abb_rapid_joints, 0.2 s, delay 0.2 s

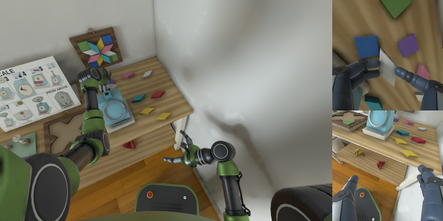R joints -9 -28 130 55 -98 28, 336 -18 909, 51 60 -62, 83 -53 17, 126, tips 0 -75 146, 12 74 147, -12 74 147. L joints 20 26 73 23 -53 148, 702 408 862, 19 2 -98, 98 -9 19, 27, tips 0 22 128, 12 -22 130, -12 -22 130. Torso joints 630. Base. Camera 101 5 1621, 51 4 -86, 7 -100 0
T_ROB_R: MoveAbsJ [-8.8,-27.9,130.1,55.2,-97.8,28.3], vmax, fine, tool0;
T_ROB_R: g_MoveTo 126.1;
T_ROB_R: Set_thumb [0.0,-74.9,145.6];
T_ROB_R: Set_index [11.5,73.6,146.7];
T_ROB_R: Set_middle [-11.5,73.6,146.7];
T_ROB_L: MoveAbsJ [20.4,26.2,72.8,23.0,-52.9,147.7], vmax, fine, tool0;
T_ROB_L: g_MoveTo 27.0;
T_ROB_L: Set_thumb [0.0,22.1,128.3];
T_ROB_L: Set_index [11.5,-22.0,130.3];
T_ROB_L: Set_middle [-11.5,-22.0,130.4];
Set_torso [630.5];
Set_base [0.0,0.0,0.0];

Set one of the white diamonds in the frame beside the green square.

T_ROB_R: MoveAbsJ [-8.7,-28.0,130.1,55.2,-97.8,28.3], vmax, fine, tool0;
T_ROB_L: MoveAbsJ [33.4,18.0,86.6,41.7,-58.8,125.3], vmax, fine, tool0;
T_ROB_L: g_MoveTo 12.2;
T_ROB_L: Set_thumb [0.0,13.1,123.5];
T_ROB_L: Set_index [11.5,-15.0,127.3];
T_ROB_L: Set_middle [-11.5,-14.0,127.4];
